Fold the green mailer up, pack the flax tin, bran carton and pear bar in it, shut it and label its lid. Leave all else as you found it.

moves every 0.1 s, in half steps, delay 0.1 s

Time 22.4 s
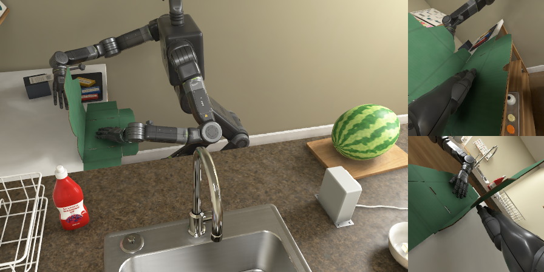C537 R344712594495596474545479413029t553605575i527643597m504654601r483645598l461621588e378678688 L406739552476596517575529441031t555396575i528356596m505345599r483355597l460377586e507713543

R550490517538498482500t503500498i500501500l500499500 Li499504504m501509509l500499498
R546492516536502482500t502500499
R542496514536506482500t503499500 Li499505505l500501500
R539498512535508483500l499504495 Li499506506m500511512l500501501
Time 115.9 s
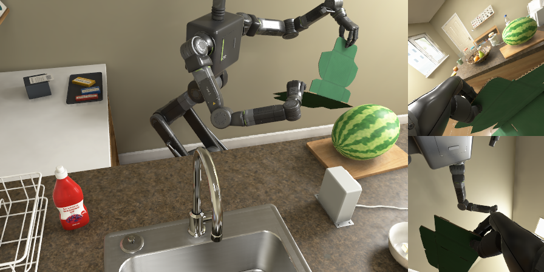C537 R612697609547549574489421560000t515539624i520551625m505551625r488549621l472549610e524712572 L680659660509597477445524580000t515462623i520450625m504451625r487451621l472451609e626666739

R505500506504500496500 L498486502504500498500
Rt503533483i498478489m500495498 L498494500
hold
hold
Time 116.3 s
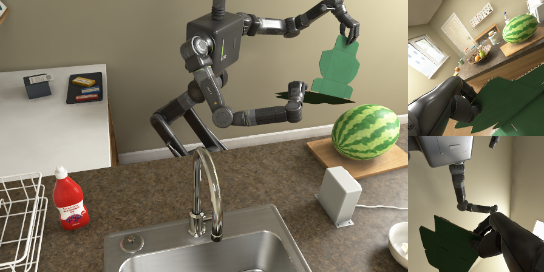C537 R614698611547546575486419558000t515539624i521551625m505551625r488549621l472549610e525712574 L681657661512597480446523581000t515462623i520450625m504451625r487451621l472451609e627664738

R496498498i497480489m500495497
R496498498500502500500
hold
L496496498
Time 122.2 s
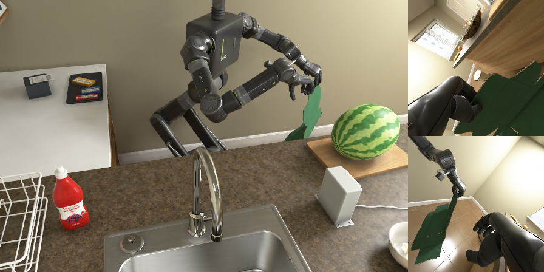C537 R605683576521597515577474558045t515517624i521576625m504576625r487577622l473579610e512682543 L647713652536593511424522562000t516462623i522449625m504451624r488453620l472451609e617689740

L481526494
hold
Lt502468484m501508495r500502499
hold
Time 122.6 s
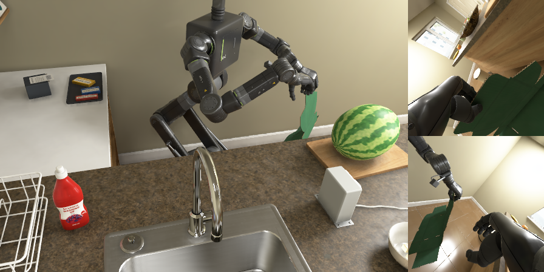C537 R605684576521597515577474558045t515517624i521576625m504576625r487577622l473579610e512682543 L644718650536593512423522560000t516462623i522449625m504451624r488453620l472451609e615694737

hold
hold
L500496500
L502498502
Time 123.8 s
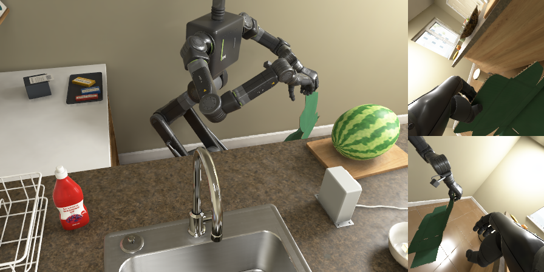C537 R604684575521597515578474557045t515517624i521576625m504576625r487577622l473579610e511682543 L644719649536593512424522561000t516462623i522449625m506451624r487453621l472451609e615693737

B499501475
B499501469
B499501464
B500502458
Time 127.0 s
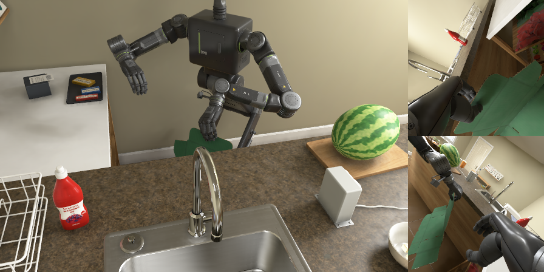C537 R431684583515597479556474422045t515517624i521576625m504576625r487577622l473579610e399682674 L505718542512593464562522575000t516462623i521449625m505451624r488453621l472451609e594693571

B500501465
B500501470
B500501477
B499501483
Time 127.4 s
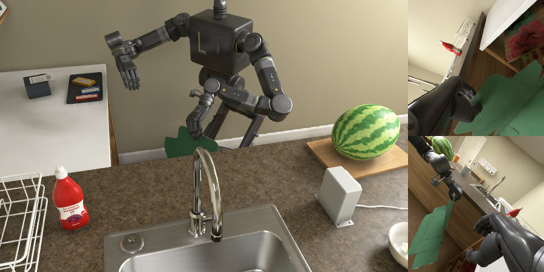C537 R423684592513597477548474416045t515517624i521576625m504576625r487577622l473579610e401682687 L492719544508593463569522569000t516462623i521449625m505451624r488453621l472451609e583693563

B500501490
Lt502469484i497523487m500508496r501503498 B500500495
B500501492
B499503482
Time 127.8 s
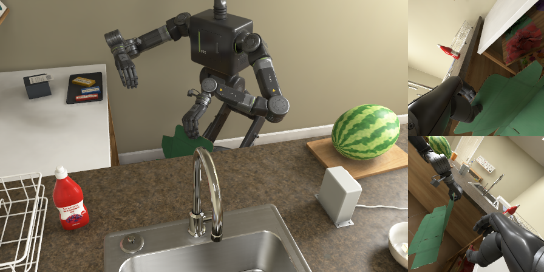C537 R421684595512597477546474415045t515517624i521576625m504576625r487577622l473579610e402682692 L489719545507593463571522567000t516462623i521450625m506451625r488453621l472451609e579693561

Li497522488m499509495 B500506468
B500509455
B499511444
Lm500507496r500502499 B499512436
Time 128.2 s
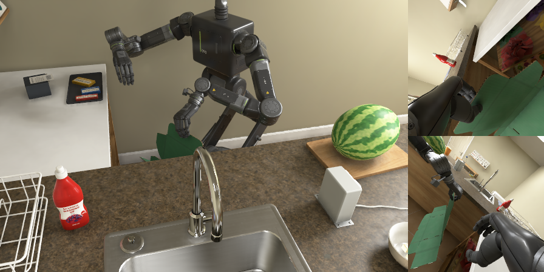C537 R416684605509597476536474410045t515517624i521576625m504576625r487577622l473579610e406682701 L478718548503593462578522559000t516462623i521450625m504451625r488453621l472451609e571693555

B500513431
B500514427
Li497523487m501506497 B500514424
B500514426
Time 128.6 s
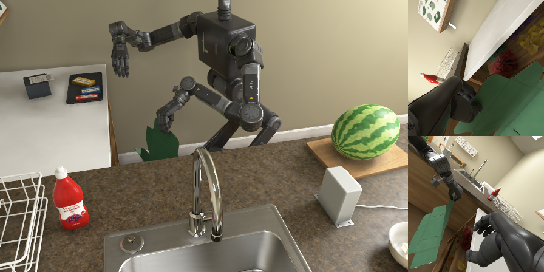C537 R409684625504597474516474405045t515517624i521576625m504576625r487577622l473579610e419682720 L457718556494593462589522541000t516462623i521450625m503451625r488453621l472451609e551693544

B500513430
B499512436
Li497522488r501503498 B499510446
B500508456
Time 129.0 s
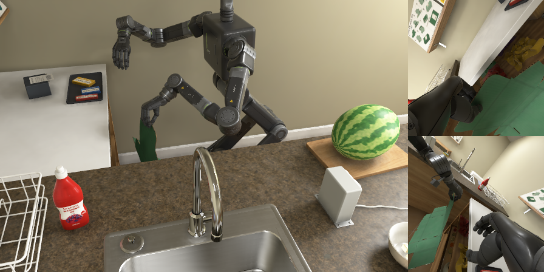C537 R406684646499597474497474403045t515517624i521576625m504576625r487577622l473579610e436682737 L439719568487593464595522522000t516462623i522450625m504451625r488452621l472451609e527693537

B500506468
B500503481
hold
Li497523487r500502499
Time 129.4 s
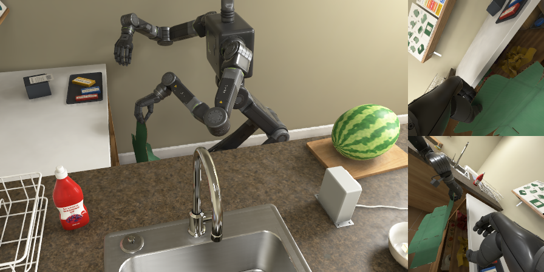C537 R406684654497597474489474404045t515517624i521576625m504576625r487577622l473579610e446682744 L432719574484593466597522514000t516462623i521450625m504451625r488452621l472451609e516693536

hold
hold
hold
Le497490494
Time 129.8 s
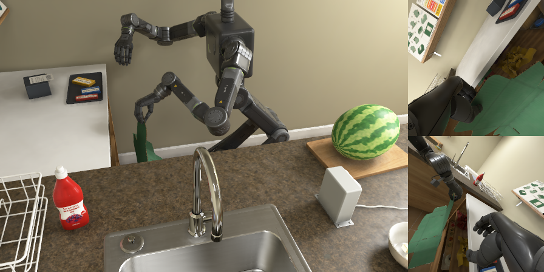C537 R406684654497597474489474404045t515517624i521576625m504576625r487577622l473579610e446682744 L433718574484593466597522514000t516462623i522450625m504451625r488452621l472451609e516693536

Le491468485
Le484448475
Le479438474
Le480436476
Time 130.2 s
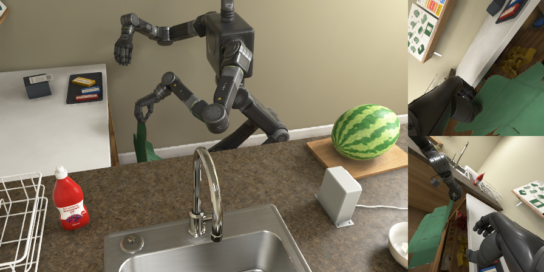C537 R406684654497597474489474404045t515517624i521576625m504576625r487577622l473579610e446682744 L433719574484592465597522514000t516462623i522450625m504451625r488452621l472451609e514688533

Le480438482
Le481438486
Le481440488
Le479440490
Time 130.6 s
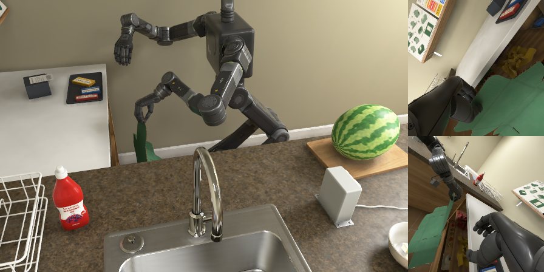C537 R406683654497597474489474404045t515517624i521576625m504576625r487577622l473579610e445682744 L433719574484592466597522514000t516462623i522450625m504451625r488452621l472451609e510676529

Le477440494
Le480442496
Le478440500
L502496502e478442502
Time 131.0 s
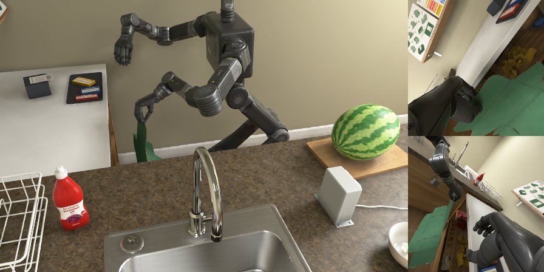C537 R406684654497597474489474404045t515517624i521576625m504576625r487577622l473579610e445682744 L433719574484593466597522514000t516462623i522450625m504451625r488452621l472451609e506664528

Le474438506
Lt502469485i497523488m501507496e473436511
Le471432515
Le473434517
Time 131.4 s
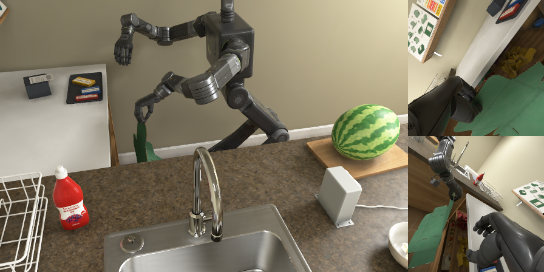C537 R406684654497597474489474404045t515517624i521576625m504576625r487577622l473579610e445682744 L433719574484593466597522514000t516462623i521450625m504451625r488452621l472451609e502653529

Li497524487e477448516
hold
hold
hold
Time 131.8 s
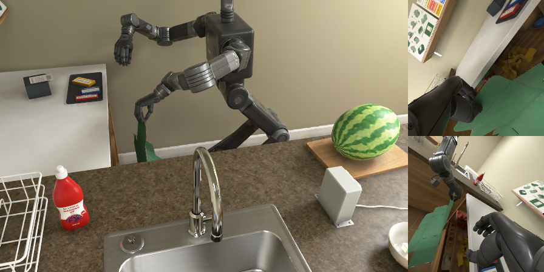C537 R406684654497597474489474404045t515517624i521576625m504576625r487577622l473579610e445682744 L433719574484593466597522514000t516462624i521450625m504451625r488452621l472451609e498643531

L502496500
hold
L502488500500498500500
L502464502e512498495
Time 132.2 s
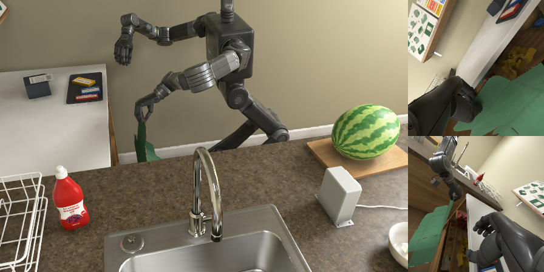C537 R406684654497597474489474404045t515517624i521576625m504576625r487577622l473579610e445682744 L433718574484593466597522514000t516462624i522450625m504451625r488452621l472451609e498642531

L502438502498498498500e517490492
L504424502498496496500e517474492
L504420502e512464497
Re500496500 L504420504500496496500e512460501
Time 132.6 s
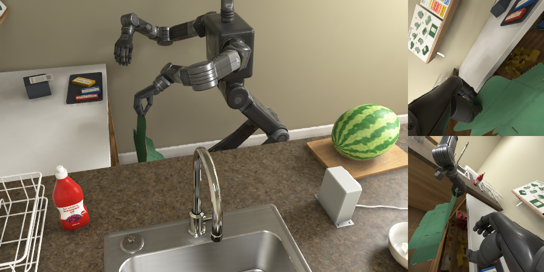C537 R406684654497597474489474404045t515517624i521576625m504576625r487577622l473579610e445682744 L433707574486592465597520516000t515462624i522450625m504451625r488452621l472451609e500640530

L504422502e513458505
L504424502498496496500e510462503
L504422502e511464505
L504422502498498496500e511466505
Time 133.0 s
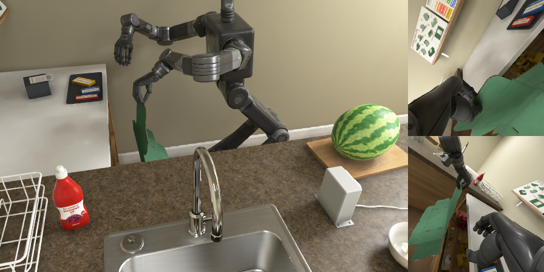C537 R406684654497597474489474404045t515517624i521576625m504576625r487577622l473579610e446682745 L434692574489592463597519518000t515462624i522450625m504451625r488452621l472451609e503632530

L504422502498496496500e511462505
L504422502500496496500e511464507
L502420502500496496500e511460509
L504422504
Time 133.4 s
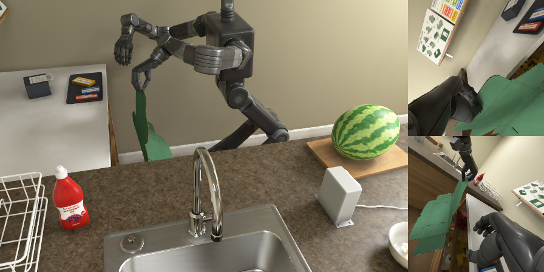C537 R406684654497597474489474404045t515517624i521576625m504576625r487577622l473579610e446682745 L434677574492592463597517520000t515462624i522450625m504451625r488452621l472451609e505625531

L506422503498498498500i497523487r500502499
L513424505498498498500
L515424505498496496500e513462511
L519424506e517456514
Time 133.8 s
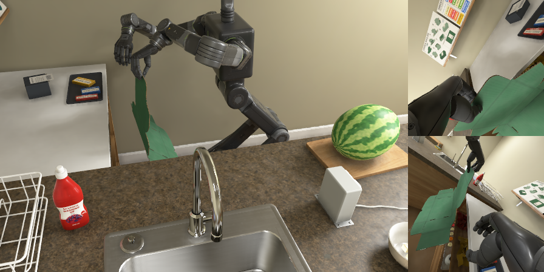C537 R406684654497597474489474404045t515517624i521576625m504576625r487577622l473579610e446682745 L436663575494592462596515521000t515462624i521450625m504451625r488452621l472451609e507619533

L523424506e521460512
L529428509e523468508
L535432509
L537432511
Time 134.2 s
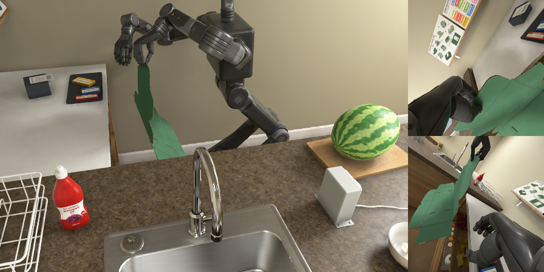C537 R406684654497597474489474404045t515517624i521576625m504576625r487577622l473579610e446682745 L440648576495592461596514522000t515462624i521450625m504451625r488452621l472451609e511611535

L541434512
L541436512
L539442512
L525462508
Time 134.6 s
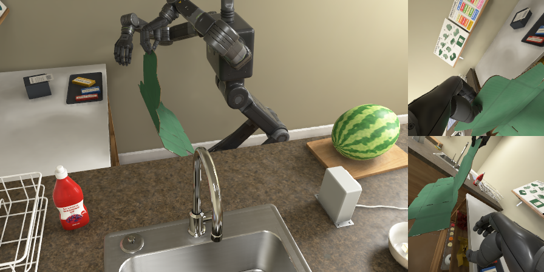C537 R406684654497597474489474404045t515517624i521576625m504576625r487577622l473579610e445682745 L448636578495592461596515523000t515462624i521450625m504451625r488452621l472451609e516607536

hold
hold
hold
hold
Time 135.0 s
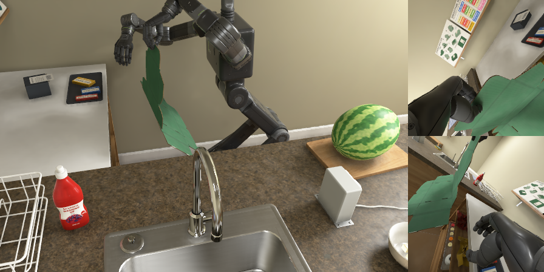C537 R406684654497597474489474404045t515517624i521576625m504576625r487577622l473579610e445682745 L449633579495592461596514523000t515462624i521450625m504451625r488452621l472451609e517606537

B504500500
B515500500
B528499501
L488502497500500498500 B539498501
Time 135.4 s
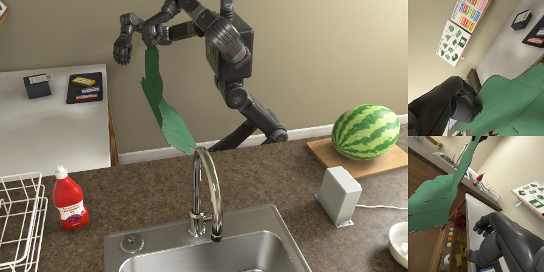C537 R403683654496596474489474404045t515517624i521576625m504576625r487577622l473579610e443682744 L448632578495592461596515523000t515462624i521450625m504451625r488452621l472451609e514606536

L484504498 B548498501
B554499501
B556499502
B554498502
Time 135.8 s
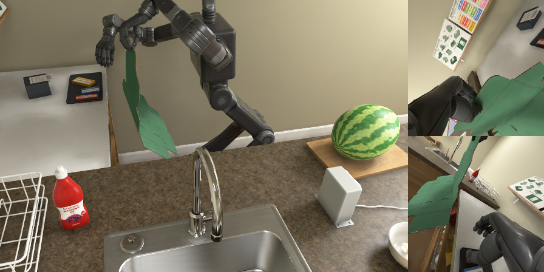C537 R381684649497597474489474404045t515517624i521576625m504576625r487577622l473579610e423682740 L425633573496592461596514523000t515462624i521450625m504451625r488452621l472451609e495606532

B549498501
B540499501
B529499501
B517499501
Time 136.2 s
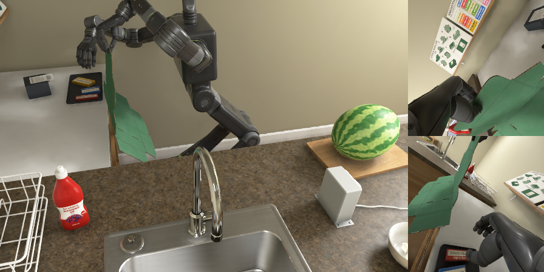C537 R361684644497597474490474404045t515517624i521576625m504576625r487577622l473579610e402682735 L405633569496592461596514523000t515462624i521450625m504451625r488452621l472451609e475605528

hold
hold
hold
hold
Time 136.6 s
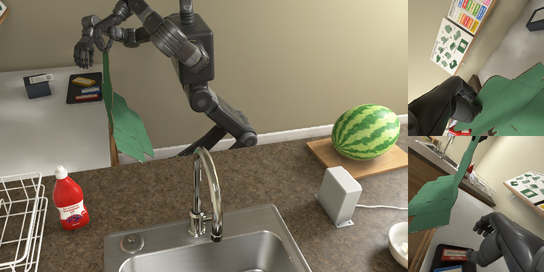C537 R360683644497597474490474404045t515517624i521576625m504576625r487577622l473579610e398682735 L404633568496592461596514524000t515462624i521450625m504451625r488452621l472451609e472605527

Li497524486m501508495r500501500
hold
hold
hold
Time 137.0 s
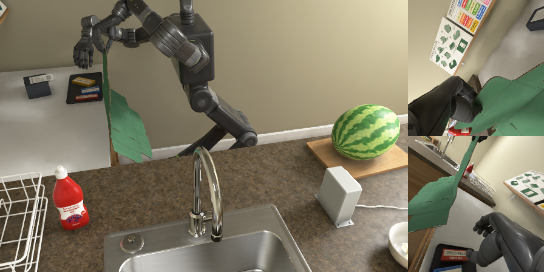C537 R359684643497597474490474404045t515517624i521576625m504576625r487577622l473579610e398682734 L403633568496592461596514524000t515463624i521451625m504451625r487451622l472451609e471605527

Li497522487m501508496r501503499
hold
hold
L502522498
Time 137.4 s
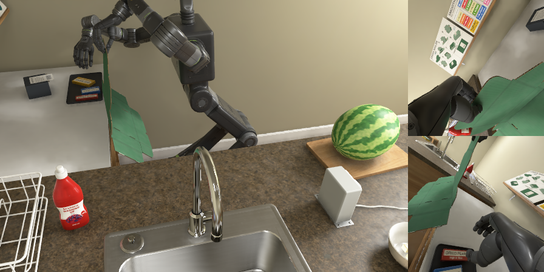C537 R359684643497597474490474404045t515517624i521576625m504576625r487577622l473579610e398682734 L404633568496592461596514524000t515463624i521451625m503451625r488451622l472451609e471605527

L503546494
L505560489
L501560488
L491556489502500498500
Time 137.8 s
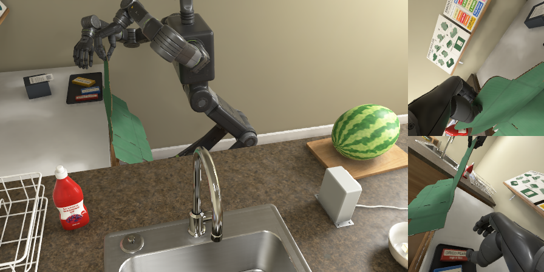C537 R359684643497597474490474404045t515517624i521576625m504576625r487577622l473579610e398682734 L404642567496592461596514524000t515463624i521451625m503451625r488451622l472451609e471609525

L477550490502500496500
L459532490501500494500e478508502
L447516487501500492500e473500509
L438500486503500492500e469498513
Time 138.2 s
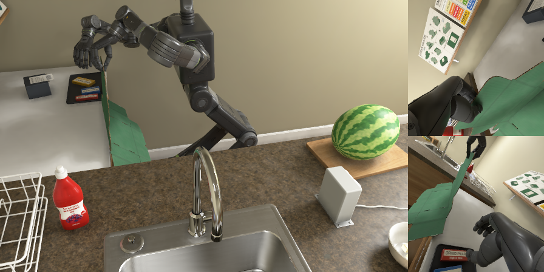C537 R359684643497597474490474404045t515517624i521576625m504576625r487577622l473579610e398682734 L398651564499592462597511524000t515463624i521451625m503451625r488451622l472451609e468613523

L439496488503500492500e467498515
L440494486501500492500
L440496486501502492500
L440498486501502492500
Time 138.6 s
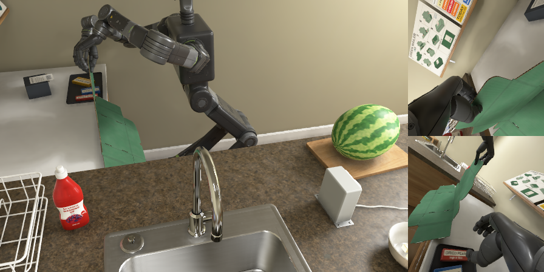C537 R359684643497597474490474404045t515517624i521576625m504576625r487577622l473579610e398682734 L386651561506593463597504524000t515463624i521451625m503451625r488451622l472451609e462613527

L438500486503500494500t503469484r500504498
L440502486501500494500
L440506486501500492500e460498526
L441508488501500492500
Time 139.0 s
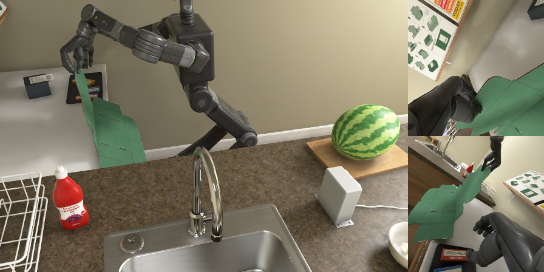C537 R359684643497597474490474404045t515517624i521576625m504576625r487577622l473579610e398682734 L373652558511593465597497523000t515463624i521451625m503451625r487451622l472451609e454613530

L440510486501500492500
L440514486501500494500
L442516485501500494500
L443518487503500494500
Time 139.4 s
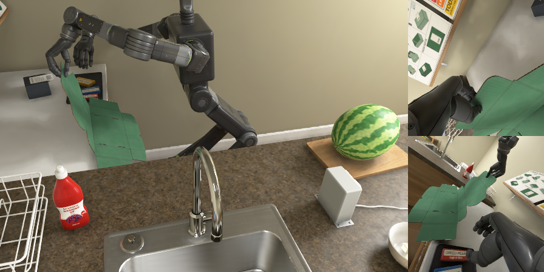C537 R359684643497597474490474404045t515517624i521576625m504576625r487577622l473579610e398682734 L361655556517592466597491523000t515463623i521451625m503451625r487451622l472451609e445614536

L443520487503500492500
L445522487501500492500
L445524487501500494500
L447530487501500494500t504469485r501505497e456520544
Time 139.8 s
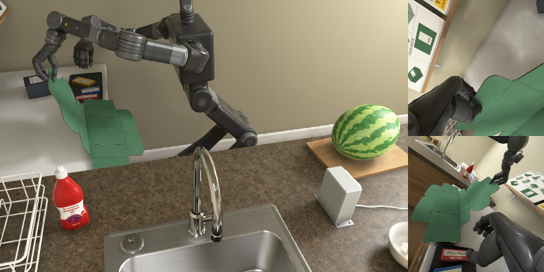C537 R359684643497597474490474404045t515517624i521576625m504576625r487577622l473579610e398682734 L350659553523592468596484523000t515462623i521451625m503451625r487451622l472451609e436618543

L449534487501500492500
L453536488501500492500
L457536490501500492500
L473524493
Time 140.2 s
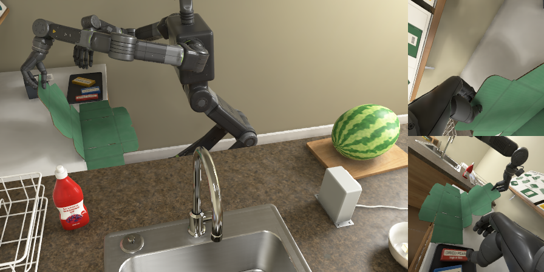C537 R359684643497597474490474404045t515517624i521576625m504576625r487577622l473579610e398682734 L340666550529591469595477523000t515462623i521451625m503451625r486451622l472451609e426623553

hold
hold
hold
hold
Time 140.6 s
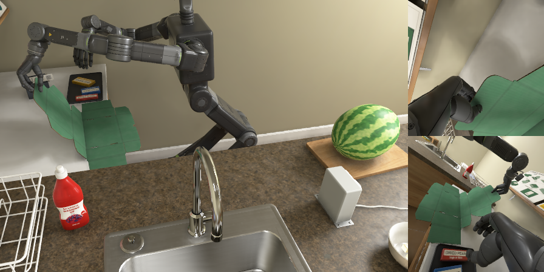C537 R359684643497597474490474404045t515517624i521576625m504576625r487577622l473579610e398682734 L337668550531590469594476523000t515462623i521451625m503451625r486450622l472451609e422626558

L502492498500500500500
L500484498
L500476500
L500474502
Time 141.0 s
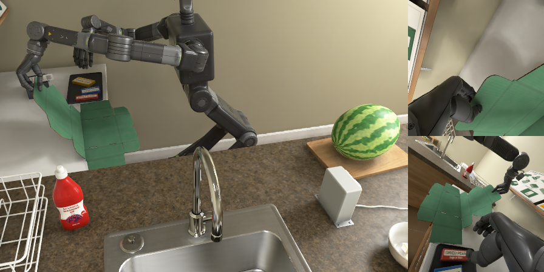C537 R359684643497597474490474404045t515517624i521576625m504576625r487577622l473579610e398682734 L337667550531590470594475523000t515462623i521451625m503451625r486451622l472451609e422626558

L500480502498502502500
L500490504498506502500
L500496504500506502500
L498498502500506500500
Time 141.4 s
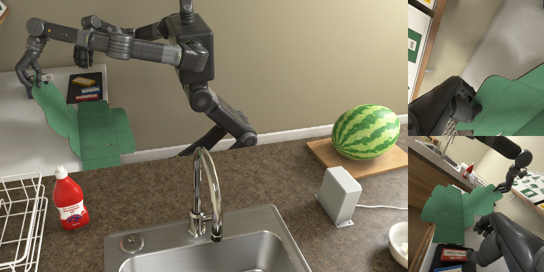C537 R359684644497597474490474404045t515517624i521576625m504576625r487577622l473579610e398682734 L336664550530590468595476521000t515462623i521451625m503451625r486451622l472451609e422625560

L498498504500506500500
L499498506500508500500
L501498506500508500500
L500498504500508500500
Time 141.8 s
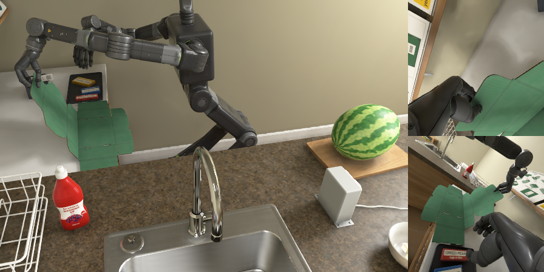C537 R359684644497597474490474404045t515517624i521576625m504576625r487577622l473579610e398682734 L335664551528590467596476516000t515462623i521450625m503451625r486451622l472451609e422625560

L500498504500508500500
L500498504500506500500
L500504504500504500500t503470486m502509495r502505498l501501500
L502510502
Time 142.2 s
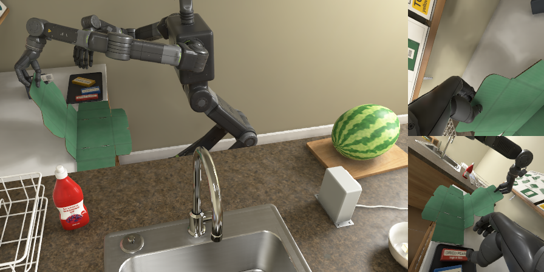C537 R359684643497597474490474404045t515517624i521576625m504576625r487577622l473579610e398682734 L335664552527590466596476512000t515462623i521450625m503451625r487452621l472451609e422625560

L502514500
L504514498
hold
hold
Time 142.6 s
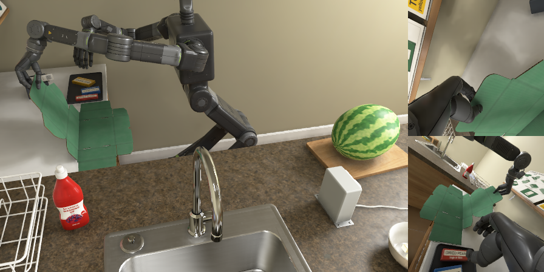C537 R359684644497597474490474404045t515517624i521576625m504576625r487577622l473579610e398682734 L335667552527590466596476511000t516463624i521451625m507451625r488452622l473452609e422626559

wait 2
L506500499
L510500499500502502500
L512500499
L514500499500502500500i497522488m498510494r501506497
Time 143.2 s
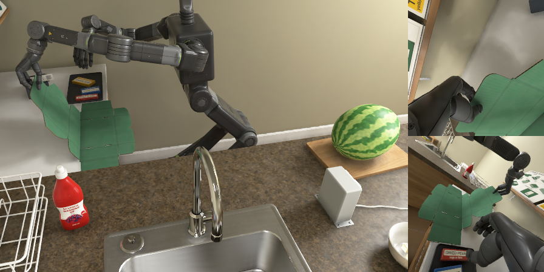C537 R359684644497597474490474404045t515517624i521576625m504576625r487577622l473579610e398682734 L335667552527590466596476511000t516463624i521451625m507451625r488452622l473452609e422627558

L512500499
L512500501498502500500
Lm503507496
hold
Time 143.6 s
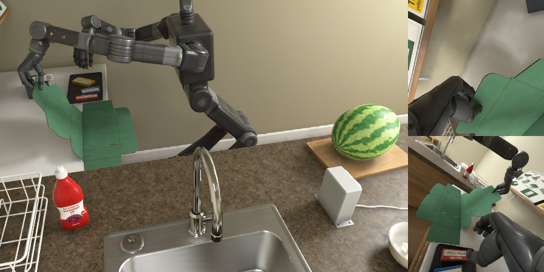C537 R359684643497597474490474404045t515517624i521576625m504576625r487577622l473579610e398682734 L337667552526590466596476510000t515463624i521450625m502452625r487452622l473452609e424626555

hold
Lm501508495
hold
Rt505502501i500504500m500501500
Rt529517498i501519499m500513503r500505501l500501499
